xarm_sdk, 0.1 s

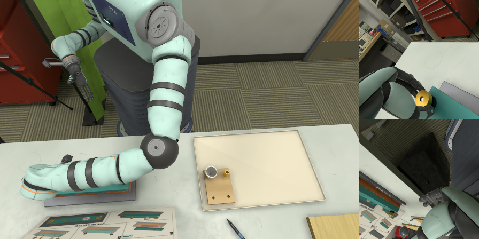R 307 -19 133, 43 87 25, -21 36 -91, 81, tips 13 -10 103, 18 89 104, 3 90 105. L 577 179 88, -1 1 -100, -51 86 1, 24, tips 14 -21 104, 18 -58 105, 3 -57 105. Base. Camera 417 578 792, -38 -33 -87, -69 72 3
right.set_servo_cartesian([307.1, -18.8, 133.4, -74.9, 19.7, -21.5])
right.set_gripper_position(850)
right.move_thumb(12.6, -10.3, 103.3)
right.move_index(17.8, 89.0, 104.3)
right.move_middle(3.4, 89.6, 105.3)
left.set_servo_cartesian([577.1, 179.4, 87.7, 179.4, -0.1, -149.1])
left.set_gripper_position(252)
left.move_thumb(13.7, -21.1, 104.1)
left.move_index(18.0, -58.3, 105.1)
left.move_middle(3.4, -56.9, 105.0)
base.move(0.0, 0.0, 0.0)

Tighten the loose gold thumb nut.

right.set_servo_cartesian([307.4, -18.5, 133.4, -74.9, 19.6, -21.4])
left.set_servo_cartesian([577.6, 178.9, 87.9, 180.1, -0.4, -176.1])
left.set_gripper_position(82)
left.move_thumb(12.7, -33.1, 101.1)
left.move_index(17.0, -49.3, 103.1)
left.move_middle(3.4, -50.9, 103.0)
base.move(0.0, 0.1, 0.0)
